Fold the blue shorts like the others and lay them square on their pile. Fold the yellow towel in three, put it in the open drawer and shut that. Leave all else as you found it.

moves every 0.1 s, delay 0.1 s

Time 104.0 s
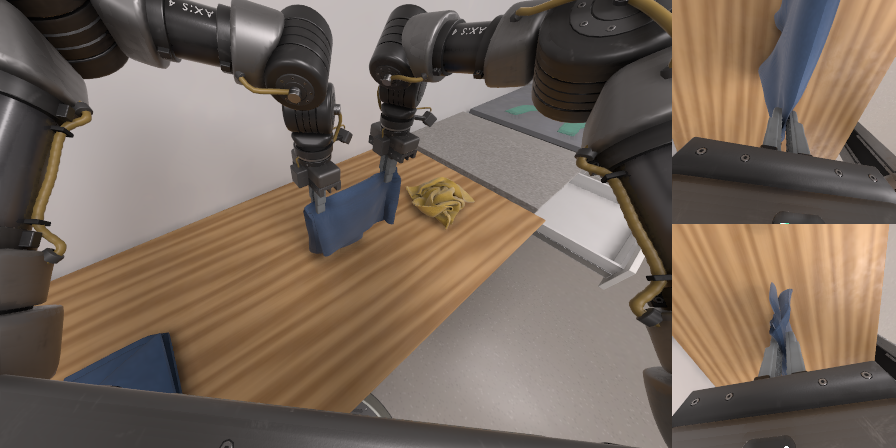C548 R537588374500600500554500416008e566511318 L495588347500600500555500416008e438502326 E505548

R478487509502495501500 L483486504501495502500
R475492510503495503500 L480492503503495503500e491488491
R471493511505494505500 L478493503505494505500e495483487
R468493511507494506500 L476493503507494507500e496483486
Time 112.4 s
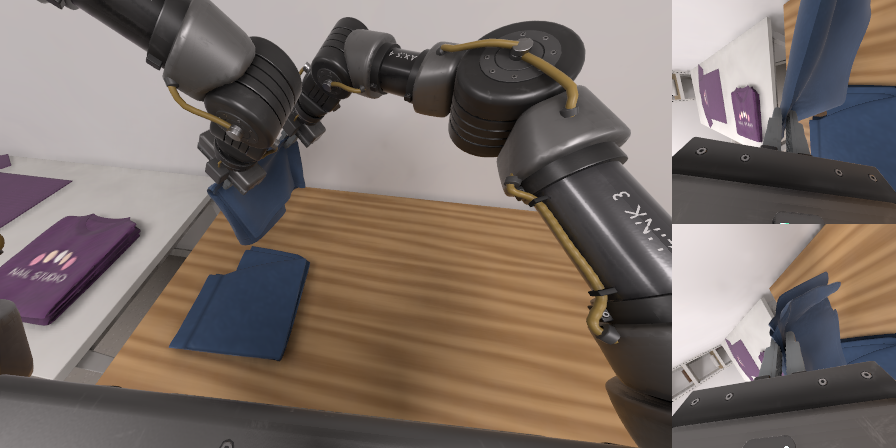C548 R471576396446575539564566460007e551523321 L444576353445574539563567461007e443481308 E505548

B500500585
B500500582
B500500579
B500500578
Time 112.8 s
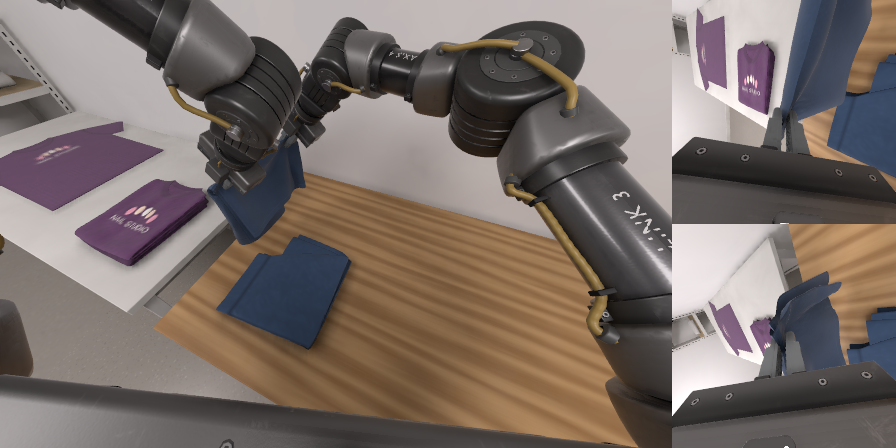C548 R471576396446575539564566460007e551523321 L444576353445574539563567461007e444481308 E505548

B500500573
R501499500 B500500568
L501499500 B500500564
B500500559
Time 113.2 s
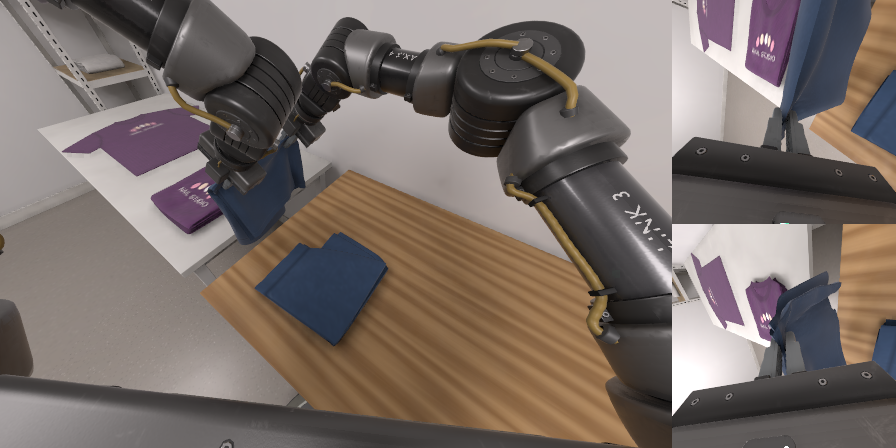C548 R471576396446575539564566460007e551523321 L444576353445574539563567461007e444481308 E505548

B500500553
R501499499 B500500547
R502499499 L501499499 B500500541
B500500534
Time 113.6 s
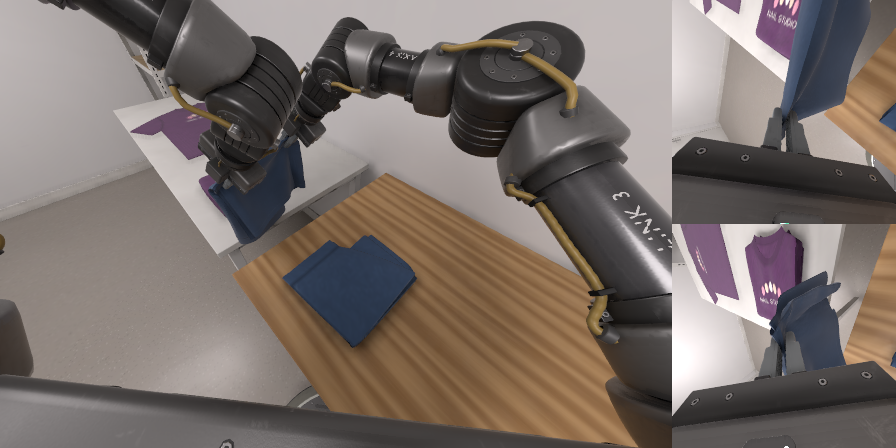C548 R471576396446575539564566461007e551523321 L444576354445574539563567461007e444482308 E505548

L502499499 B500500527
R502499500 B500500520
B500500514
R502499500 L502499500
